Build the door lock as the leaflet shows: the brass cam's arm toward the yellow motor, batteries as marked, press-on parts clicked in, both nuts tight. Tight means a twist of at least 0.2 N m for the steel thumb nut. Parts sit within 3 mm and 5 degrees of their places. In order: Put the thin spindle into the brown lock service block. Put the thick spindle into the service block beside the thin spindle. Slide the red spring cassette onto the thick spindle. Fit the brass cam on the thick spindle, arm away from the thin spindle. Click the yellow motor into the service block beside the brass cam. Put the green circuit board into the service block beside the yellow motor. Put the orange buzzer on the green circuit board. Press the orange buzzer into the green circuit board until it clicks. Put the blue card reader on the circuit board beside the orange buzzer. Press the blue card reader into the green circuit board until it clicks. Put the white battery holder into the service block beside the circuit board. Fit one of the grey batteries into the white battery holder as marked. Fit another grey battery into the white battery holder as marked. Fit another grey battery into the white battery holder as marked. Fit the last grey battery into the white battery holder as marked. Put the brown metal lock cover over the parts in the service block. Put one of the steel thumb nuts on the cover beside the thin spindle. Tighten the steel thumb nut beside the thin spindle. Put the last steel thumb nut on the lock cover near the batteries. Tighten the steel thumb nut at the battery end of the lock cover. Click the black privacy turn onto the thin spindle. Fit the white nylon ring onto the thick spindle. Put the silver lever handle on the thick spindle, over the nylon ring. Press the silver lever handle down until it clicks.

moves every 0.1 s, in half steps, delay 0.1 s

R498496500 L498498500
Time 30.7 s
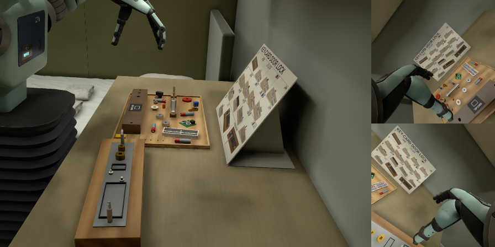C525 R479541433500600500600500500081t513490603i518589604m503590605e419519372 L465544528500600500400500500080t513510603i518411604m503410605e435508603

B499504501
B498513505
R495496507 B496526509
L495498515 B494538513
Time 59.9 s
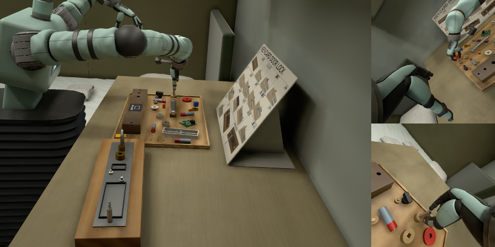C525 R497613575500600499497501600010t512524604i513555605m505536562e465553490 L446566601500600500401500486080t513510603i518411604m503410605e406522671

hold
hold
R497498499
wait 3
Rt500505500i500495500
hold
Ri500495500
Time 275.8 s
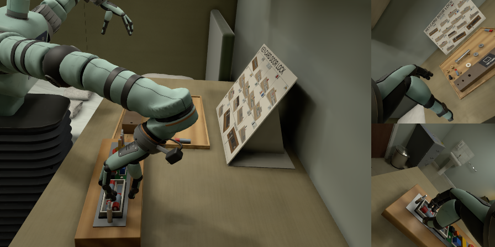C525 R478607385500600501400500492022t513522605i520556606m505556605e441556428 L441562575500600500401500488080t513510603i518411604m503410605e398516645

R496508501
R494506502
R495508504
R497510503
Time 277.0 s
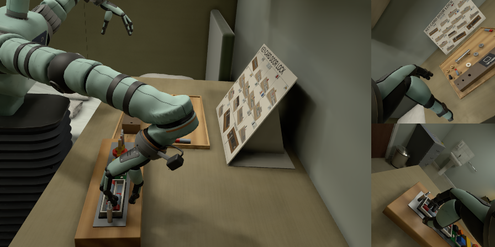C525 R478609385500600500400500491022t513522604i520558605m506556605e441559429 L440562575500600500401500488080t513510603i518411604m503410605e398516645

R496460501i500499500
R492466503m500499500
hold
Ri500499500
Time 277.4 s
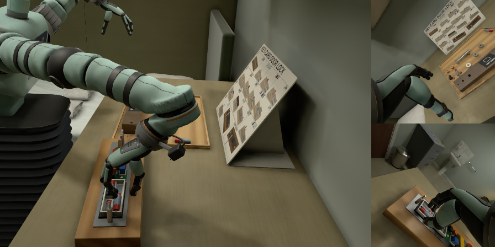C525 R478604385501600500400501492022t513522604i520557605m506557606e441555429 L440562575500600500401500488080t513510603i518411604m503410605e398516645

hold
hold
R495496504
hold
hold
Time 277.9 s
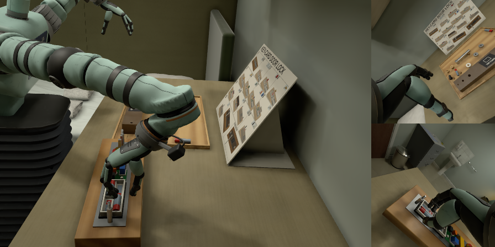C525 R478604385500600500400500492022t513522604i520556605m506556606e441555429 L440562575500600500401500488080t513510603i518411604m503410605e398516645

hold
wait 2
R496492527499502498500t500498500i500502500m500502500
R498486551499508498500
R497476581500514500500
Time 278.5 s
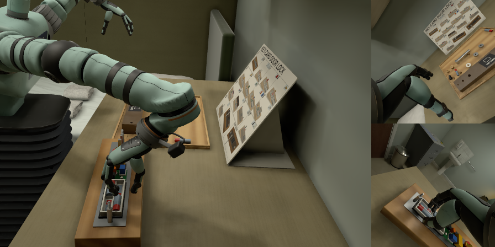C525 R479603390501600500400501494024t512521604i520558605m506558606e437548426 L440562574500600500401500488080t513510603i518411604m503410605e398516645

R499474606500520500500
R502480620500526500500
R503488623503532501500
R503498623503538501500
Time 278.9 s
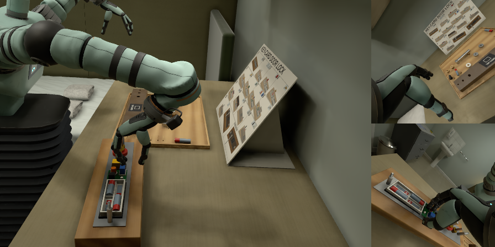C525 R480599414501600499401501513025t512520604i520558605m506558606e433541423 L440562575500600500401500488080t513510603i518411604m503410605e398516645

R503506623502542499500
R501510624502542499500
R501510626503544501500
R503510625504544501500
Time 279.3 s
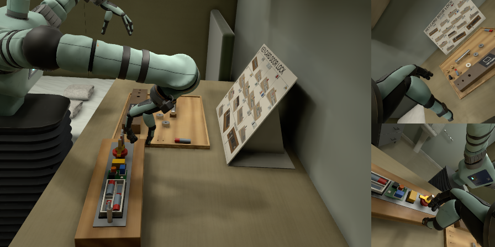C525 R481602441501600498410501543025t512520604i520558605m506558606e433545422 L440562575500600500401500488080t513510603i518411604m503410605e398516645

R503510625504544501500
R503510625503546501500
R503512625502546499500
R503512625504544499500
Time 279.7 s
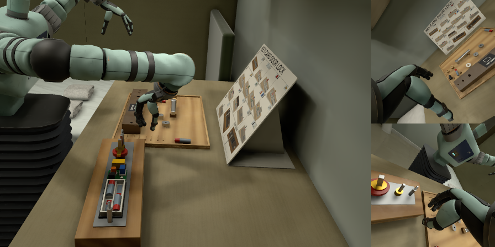C525 R482604468500600498429502570025t512520604i520558605m506558606e436552424 L440562575500600500401500488080t513510603i518411604m503410605e398516645

R503512625504544501500
R503512625503544501500
R503512625502544499500
R503510625504544499500
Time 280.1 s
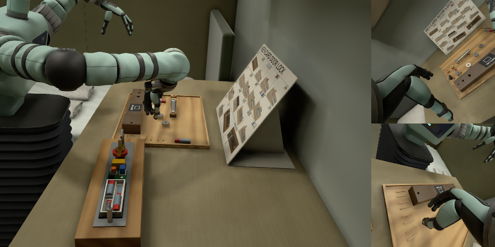C525 R483607496500600498455502589025t512520604i520558605m506558606e442558430 L440562575500600500401500488080t513510603i518411604m503410605e398516644

R503510625504544499500
R505512625502544499500
R505512625502544499500
R503514623502542499500
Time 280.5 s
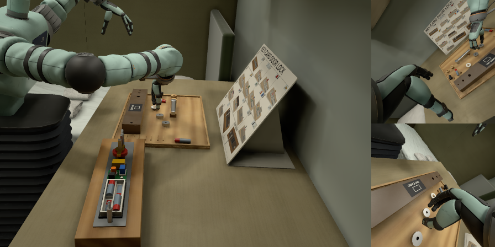C525 R485610523499600498486501599025t512520604i520558605m506558606e449562441 L440562575500600500401500488080t513510603i518411604m503410605e398516644

R503516623502540499500
R505518623504534499500
R505522616503528497500
R503520600501522497500
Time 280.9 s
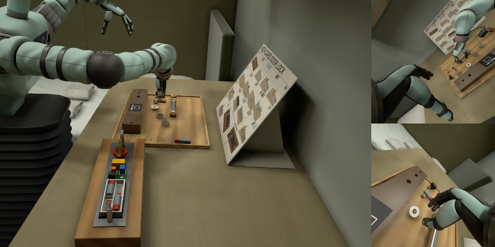C525 R486614550499600500512501599025t512520604i520558605m506558606e456564460 L440562575500600500401500488080t513510603i518411604m503410605e398515644

R502516582500516500500
R500512557502510499500
R501508534501506497500
R501504515
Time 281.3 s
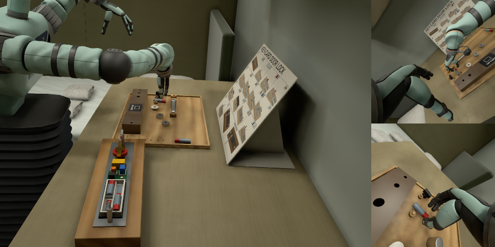C525 R486617563499600500520500598025t512520604i520558605m506558606e457566472 L440562575500600500401500488080t513510603i518411604m503410605e398515644

hold
R497500499500502500500
R497498499
hold
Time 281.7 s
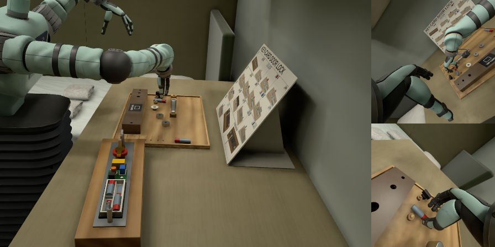C525 R486617564499600500521501598025t512520604i520558605m506558606e457566473 L440562575500600500401500488080t513510603i518411604m503410605e398516645

hold
hold
R499498496
R500498494
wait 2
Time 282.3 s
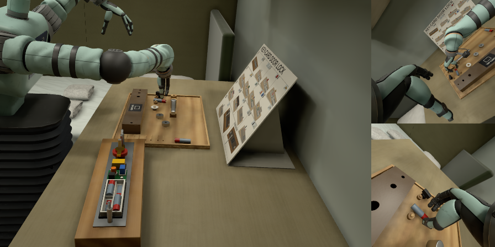C525 R487618563499600500521501598025t512520604i520558605m506558606e457566472 L440562575500600500401500488080t513510603i518411604m503410605e398516645

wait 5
R497500499
R497512497
R497522497501502497500
R497522497
